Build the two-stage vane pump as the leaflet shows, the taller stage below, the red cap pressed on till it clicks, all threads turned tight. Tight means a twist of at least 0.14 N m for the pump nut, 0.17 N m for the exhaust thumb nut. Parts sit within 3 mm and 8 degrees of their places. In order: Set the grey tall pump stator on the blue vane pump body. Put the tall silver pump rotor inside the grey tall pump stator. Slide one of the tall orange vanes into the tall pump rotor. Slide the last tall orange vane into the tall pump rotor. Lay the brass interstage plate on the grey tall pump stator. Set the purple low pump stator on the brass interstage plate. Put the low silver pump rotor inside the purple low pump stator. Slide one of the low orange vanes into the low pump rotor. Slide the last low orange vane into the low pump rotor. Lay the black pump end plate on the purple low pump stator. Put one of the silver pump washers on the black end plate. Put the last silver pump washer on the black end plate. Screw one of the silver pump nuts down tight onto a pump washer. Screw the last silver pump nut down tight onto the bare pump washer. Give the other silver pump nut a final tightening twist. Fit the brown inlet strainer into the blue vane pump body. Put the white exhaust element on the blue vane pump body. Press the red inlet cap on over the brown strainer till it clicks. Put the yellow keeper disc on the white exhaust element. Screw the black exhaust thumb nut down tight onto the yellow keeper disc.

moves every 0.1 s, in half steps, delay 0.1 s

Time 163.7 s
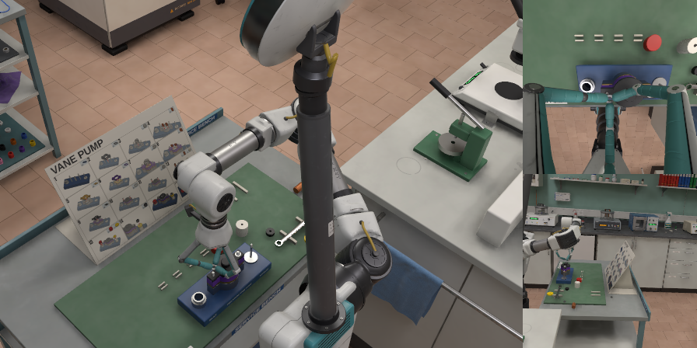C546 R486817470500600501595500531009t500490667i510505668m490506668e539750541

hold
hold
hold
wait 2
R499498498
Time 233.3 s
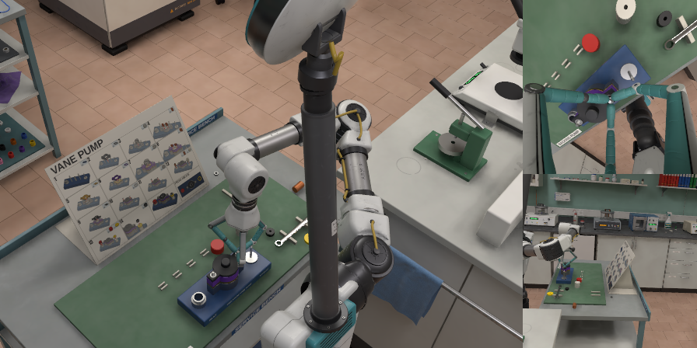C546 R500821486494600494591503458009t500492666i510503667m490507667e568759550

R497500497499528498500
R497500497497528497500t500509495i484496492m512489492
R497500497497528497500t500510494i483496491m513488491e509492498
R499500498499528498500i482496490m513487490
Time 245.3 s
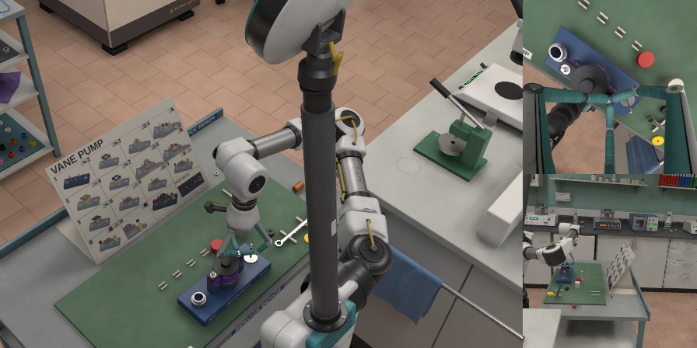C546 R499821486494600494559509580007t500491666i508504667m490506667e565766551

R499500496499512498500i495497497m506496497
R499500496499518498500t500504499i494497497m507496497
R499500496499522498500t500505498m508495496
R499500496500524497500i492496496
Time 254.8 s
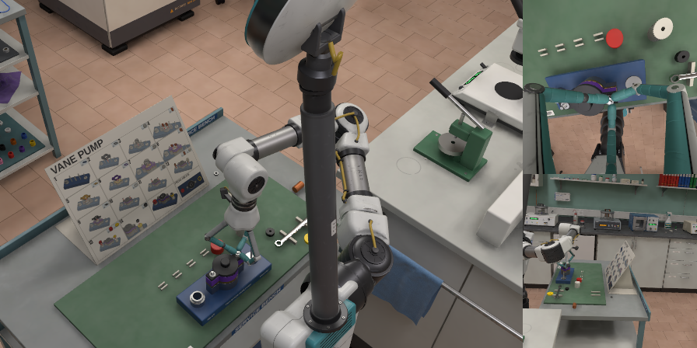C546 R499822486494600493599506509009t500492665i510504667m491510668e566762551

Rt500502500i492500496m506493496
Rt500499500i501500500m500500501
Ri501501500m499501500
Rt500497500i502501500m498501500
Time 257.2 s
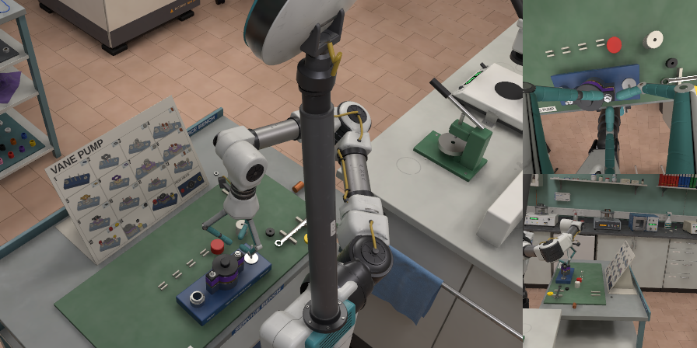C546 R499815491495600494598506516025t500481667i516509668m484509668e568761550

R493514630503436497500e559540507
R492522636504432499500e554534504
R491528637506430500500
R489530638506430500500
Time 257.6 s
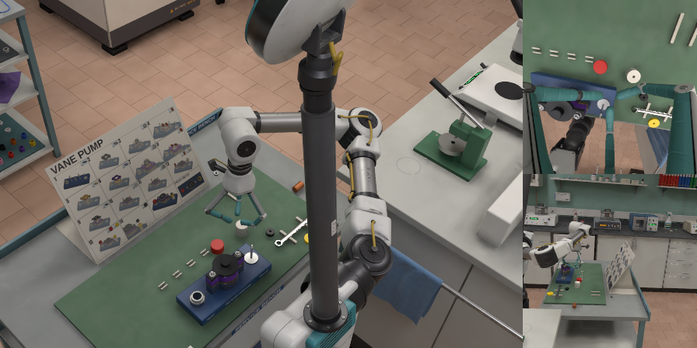C546 R498817512498600493587505549025t500481667i516509668m484509668e576766552

R488530637506428500500
R488530637506428500500
R487530635506428500500
R484530635506430500500
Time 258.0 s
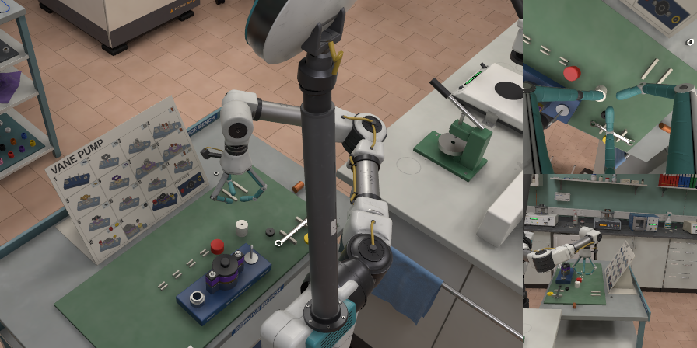C546 R496822535500600495561504579025t500481667i516509668m484509668e580771552

R482530633507430502500
R478530632507430502500
R474530633505430503500e480506501
R467532631505430503500
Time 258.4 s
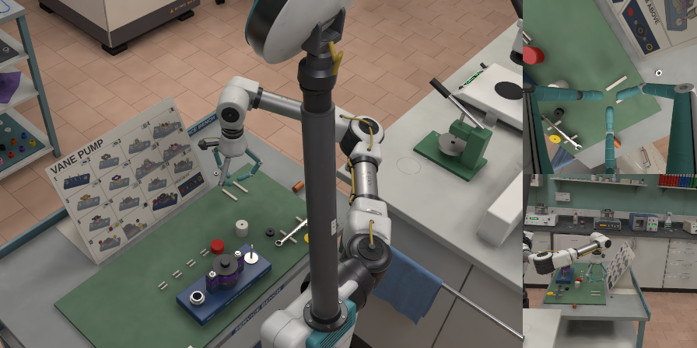C546 R493827557501600497526502596025t500481667i516509668m484509668e579774552

R461534623505434503500
R452538610505444503500
R448540584504458502500
R450540553
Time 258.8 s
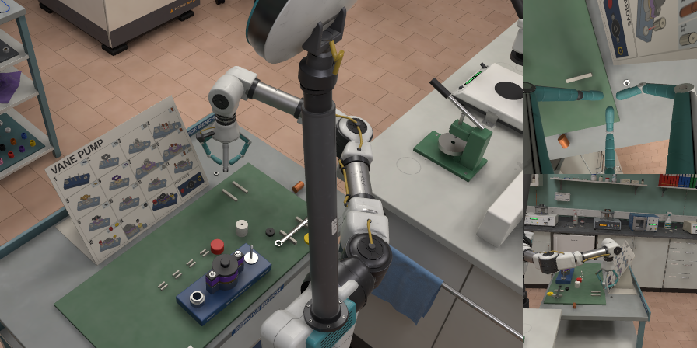C546 R487833577500600499492501600025t500481667i516509668m484509668e572775553

R461532525
R477518510
hold
hold
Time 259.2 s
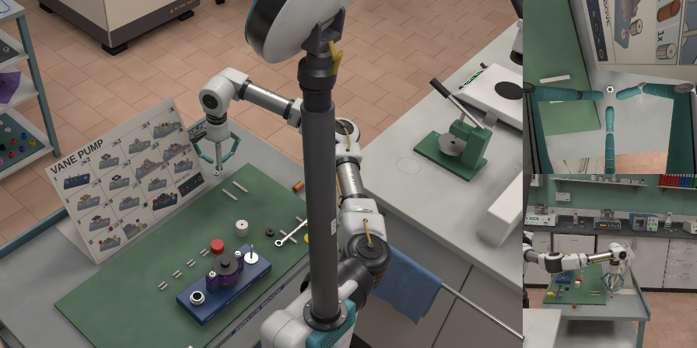C546 R481838583501600499484501599025t500481667i516509668m484509668e564776552

hold
hold
R500512494
R499528493
R498542491
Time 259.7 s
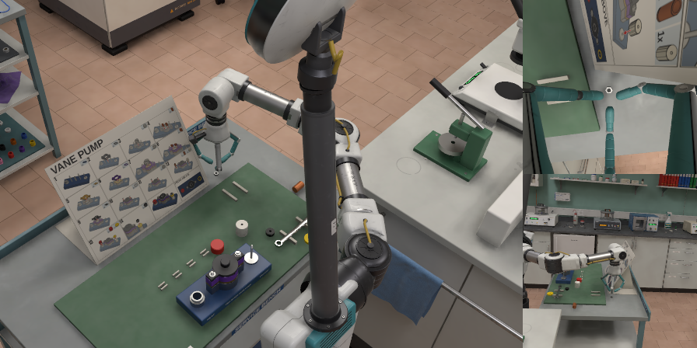C546 R480840582500600500484500599025t500481667i516509668m484509668e564777552

R496544493
R496542493
R498536494
R499522496
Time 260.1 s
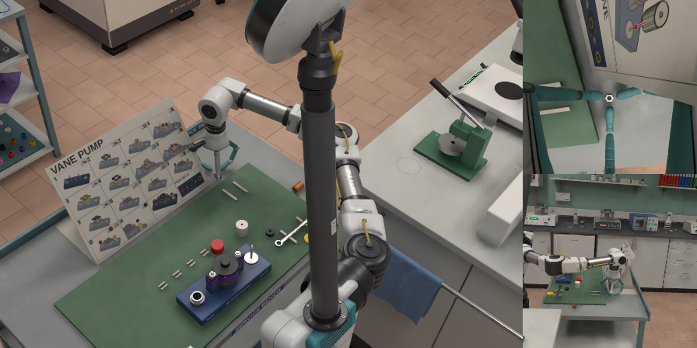C546 R480848582500600500485500599025t500481667i516509668m484509668e564780553

hold
hold
Rt500502501i498498500m503499500
Rt500504501i496497500m504498500
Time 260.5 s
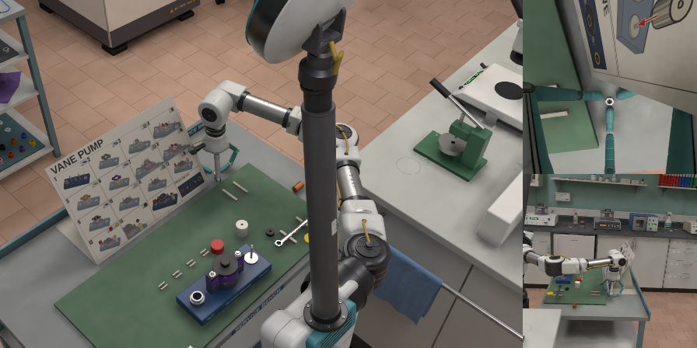C546 R480849582500600500485500599025t500482667i516509668m484509668e564781553

Rt500504501i496498500m504497500
Rt500504501i495498500m504497500
R502502499t500504501i496498500m504497500
Rt500504501i496497500m504498500
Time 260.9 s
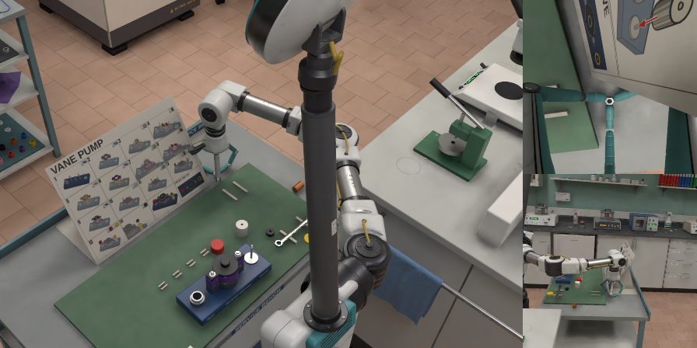C546 R480849582500600500485500599011t500488667i510506668m489506668e564781553

Rt500499500i499499499m501500499
Rt500499500m501499499
R502502499
R502494496
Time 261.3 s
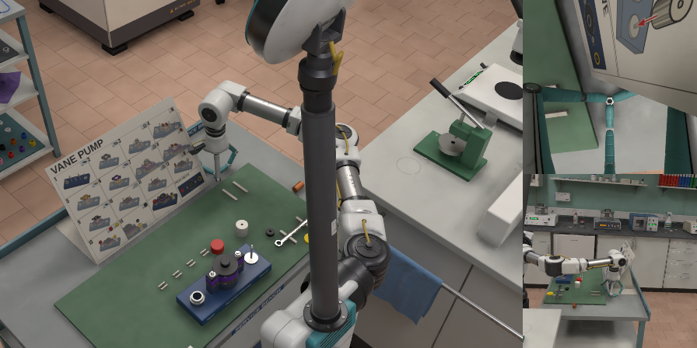C546 R480849582500600500485500599011t500488666i510506667m490505667e564781553

R502486496
R502478496
R500472497
R500470497t500501499m501500499
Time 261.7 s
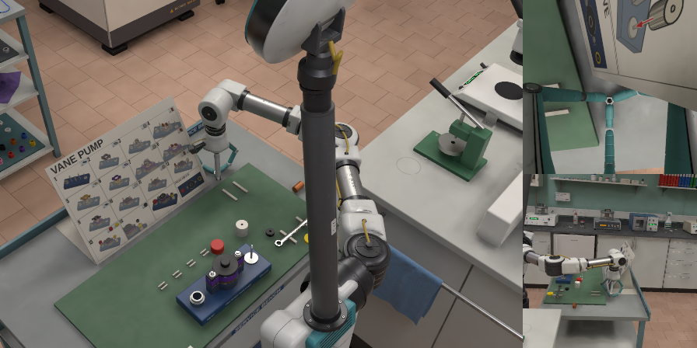C546 R480847582500600500485500599011t500487667i510506667m490505667e565781553

R500472497
R500472497
R500472497
hold
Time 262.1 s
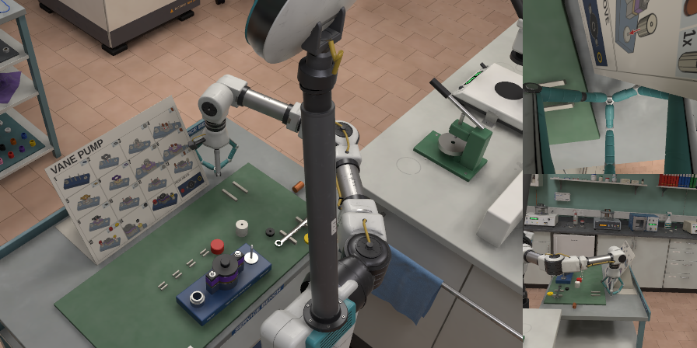C546 R480843582500600500485500599011t500488667i510506667m490506667e564779553

R500488497
Ri499500500
hold
hold
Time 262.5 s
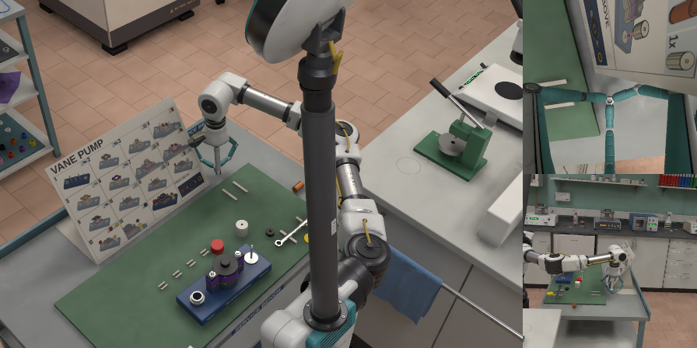C546 R480842582500600500485500599011t500488667i510506667m490506667e564778553

R507478496
R519460494
R546446479m501499500
R568444460
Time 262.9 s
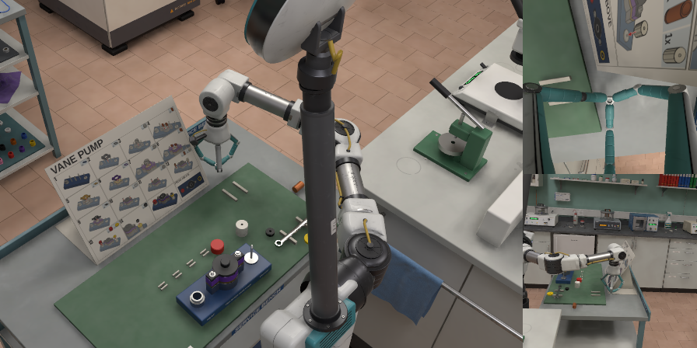C546 R482838581500600500485500599011t500488667i510506668m490506667e565777553

R575448428
R567454400e577488498
R549458379
R533462366
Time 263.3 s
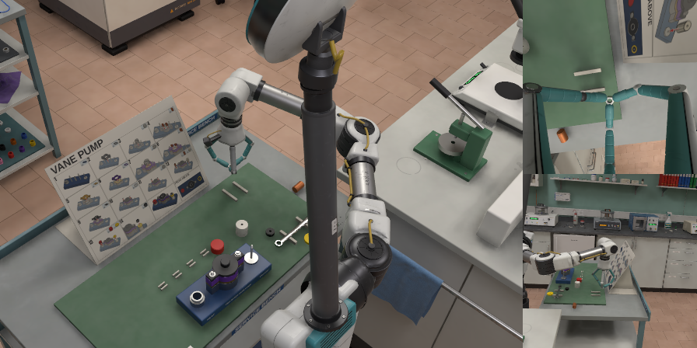C546 R492830570500600501485499599011t500488667i510506668m490505667e577775553

R518466361
R510468360499498498500
R504468360499476498500
R498468362499448498500
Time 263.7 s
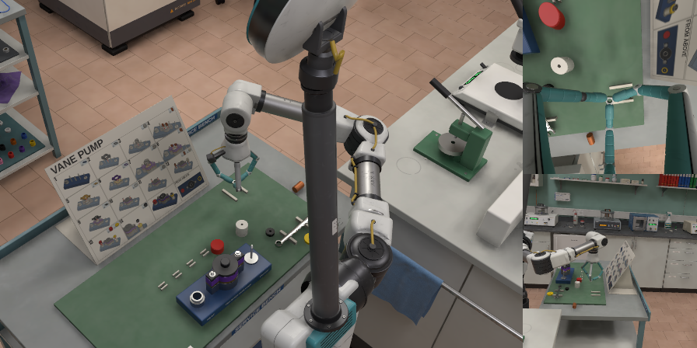C546 R496825548500600501484499599011t500488667i510506668m490505667e582773552

R494468363499420498500i499499499e467488502
R489470364499402498500e456484501
R488470366499390498500e448484500
R485470365499386498500e438482498
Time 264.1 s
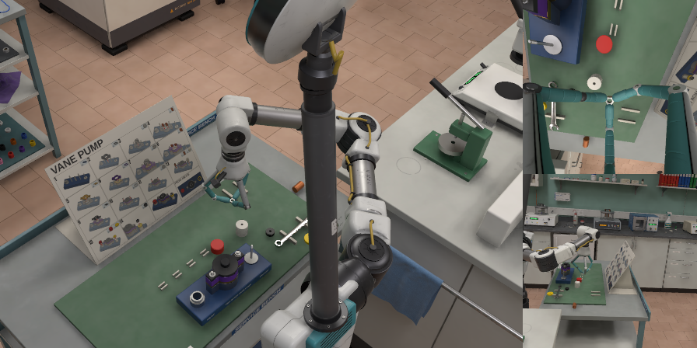C546 R494820527500600501444499583011t500488667i510506667m490505667e577771552

R484470367499384498500e434468493
R481470367499384498500e428462490
R481470367499384498500e416466485
R479472368499384498500e409476483
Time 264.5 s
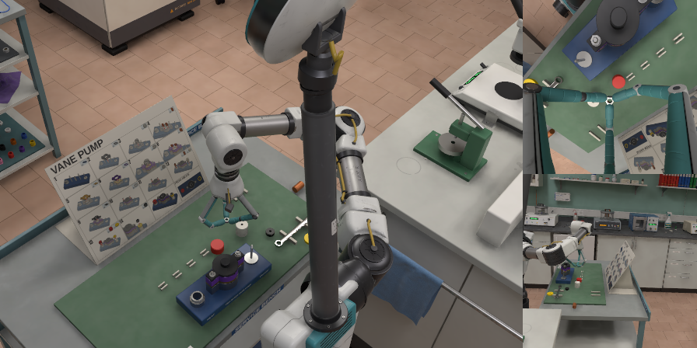C546 R491816506500600501405500531011t500488667i510506667m490505667e565766551

R479478368499384498500
R478486369497386500500
R477500375497406500500i499500500
R478514385497430500500
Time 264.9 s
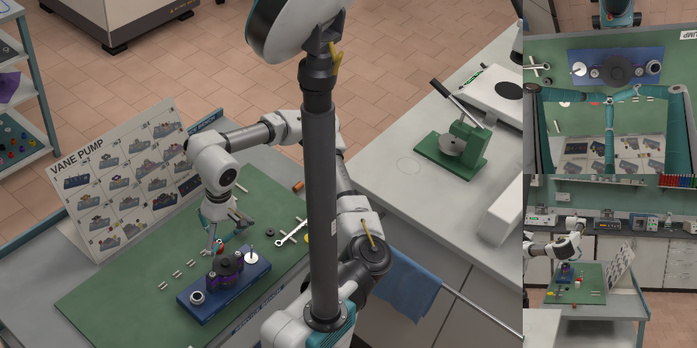C546 R487813485500600501405500468011t500488667i510506667m490505667e548762547

R484528411500458500500e428508475
R489534438e454510484
R496528464500492500500
hold
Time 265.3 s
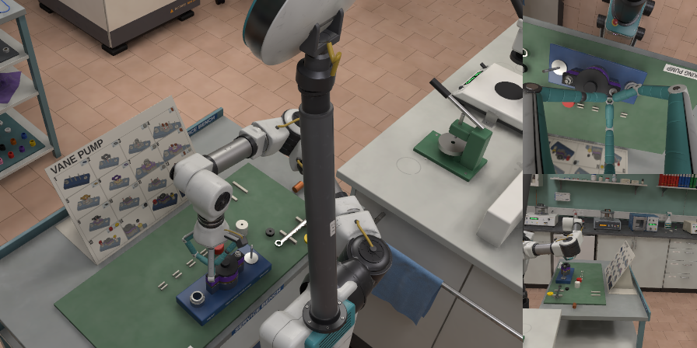C546 R485817471500600501416501446011t500488667i510506667m490505667e533762542

hold
R500500497
hold
hold
